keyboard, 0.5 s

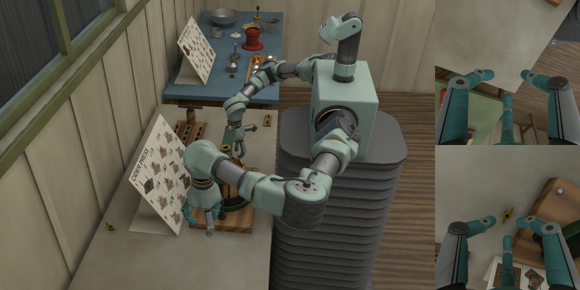R 48 1138 1469, 0 100 0, -27 0 -96, 39, tips 0 -31 146, 23 13 146, -22 13 146. L -55 880 821, 0 100 0, 69 0 72, 53, tips 0 35 147, 30 -18 146, -30 -17 147. Base. Camera 1926, -1 60 80, 100 2 0

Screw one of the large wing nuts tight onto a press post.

R> f7 z5 thumb 0 -2 2 index 6 4 2 middle -6 4 2
